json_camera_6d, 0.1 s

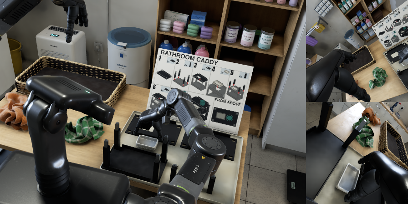R -21 132 1394, -6 80 59, -95 -22 21, 64, tips 15 -7 124, 15 100 125, 7 43 74, -10 40 66, -21 40 59. L -233 -218 1064, -6 80 60, -23 57 -79, 96, tips 15 12 123, 21 -106 124, 4 -106 125, -13 -107 122, -28 -104 102. Base. Camera 996, 6 -80 -59
{"right": {"position": [-0.021, 0.132, 1.394], "rotation": [-0.300, 0.553, -0.777, -0.952, -0.224, 0.208], "gripper": 0.064, "thumb": [0.015, -0.007, 0.124], "index": [0.015, 0.100, 0.125], "middle": [0.007, 0.043, 0.074], "ring": [-0.010, 0.040, 0.066], "little": [-0.021, 0.040, 0.059]}, "left": {"position": [-0.233, -0.218, 1.064], "rotation": [0.971, 0.186, -0.150, -0.231, 0.569, -0.789], "gripper": 0.096, "thumb": [0.015, 0.012, 0.123], "index": [0.021, -0.106, 0.124], "middle": [0.004, -0.106, 0.125], "ring": [-0.013, -0.107, 0.122], "little": [-0.028, -0.104, 0.102]}, "base": [0.000, 0.000, 0.000]}

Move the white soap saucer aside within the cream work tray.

{"right": {"position": [-0.022, 0.146, 1.403], "rotation": [-0.300, 0.553, -0.777, -0.952, -0.224, 0.208], "gripper": 0.064, "thumb": [0.015, -0.007, 0.124], "index": [0.015, 0.100, 0.125], "middle": [0.007, 0.043, 0.073], "ring": [-0.010, 0.040, 0.066], "little": [-0.021, 0.040, 0.059]}, "left": {"position": [-0.233, -0.218, 1.064], "rotation": [0.971, 0.185, -0.151, -0.231, 0.570, -0.789], "gripper": 0.096, "thumb": [0.015, 0.012, 0.123], "index": [0.021, -0.106, 0.124], "middle": [0.004, -0.106, 0.125], "ring": [-0.013, -0.107, 0.122], "little": [-0.028, -0.104, 0.102]}, "base": [0.000, 0.000, 0.000]}
